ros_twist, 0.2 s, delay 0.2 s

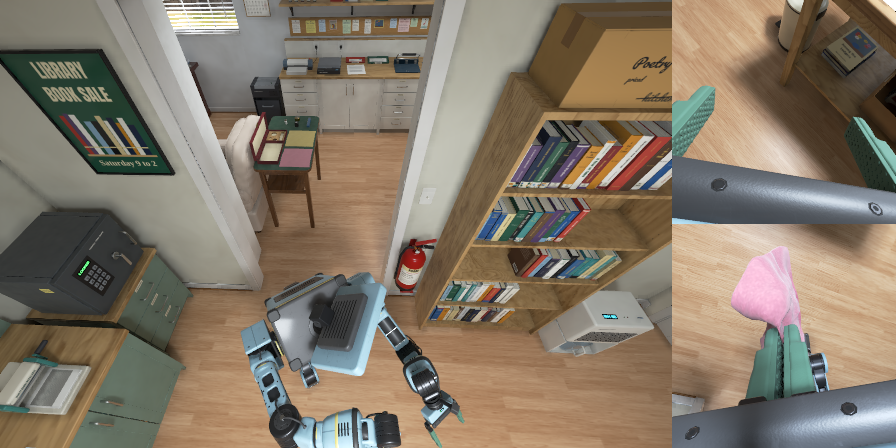R 564 -14 231, 7 -11 -99, 0 -99 11, 3. L 661 234 187, 75 8 -66, 10 -99 -1, 108. Base. Camera 540 -129 1430, -57 30 -77, 50 87 -2

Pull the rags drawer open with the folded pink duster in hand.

right_twist: {linear: {x: 0.000, y: 0.000, z: 0.000}, angular: {x: 0.00, y: 0.00, z: 0.00}}
right_gripper: {position: 0.000}
left_twist: {linear: {x: 0.000, y: 0.000, z: 0.000}, angular: {x: 0.00, y: 0.00, z: 0.00}}
left_gripper: {position: 0.108}
cmd_vel: {linear: {x: 0.000, y: 0.000}, angular: {z: 0.00}}
